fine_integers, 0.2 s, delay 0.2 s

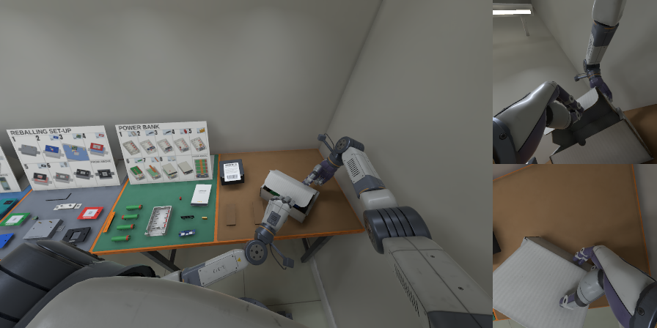R 632 -87 104, -63 53 -56, 60 -12 -79, 82, tips 15 -2 125, 24 95 125, 6 95 125, -10 40 66, -22 39 60. L 491 -30 135, 86 -27 -44, -42 13 -90, 0, tips 16 -44 123, 25 -50 126, 6 -48 123, -10 -41 62, -21 -40 56. Base. Camera 126 25 692, 66 22 -72, 31 -95 0
63211,-8729,10425,-18241,-12054,3323,8187,1481,-151,12457,2397,9528,12530,607,9544,12500,-998,4006,6584,-2172,3932,5998,49075,-2977,13522,-13232,17989,-11252,0,1620,-4352,12345,2488,-4965,12556,646,-4809,12337,-1030,-4097,6155,-2134,-3989,5573,0,0,0

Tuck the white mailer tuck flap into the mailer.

62790,-9049,10568,-18498,-12129,2997,8175,1489,-140,12461,2393,9550,12527,597,9581,12521,-999,4009,6566,-2153,3933,6011,49147,-3015,13435,-13233,18004,-11237,0,1617,-4844,12169,2217,-4246,12278,599,-4770,12322,-1030,-4097,6255,-2139,-3997,5584,2,-4,-1
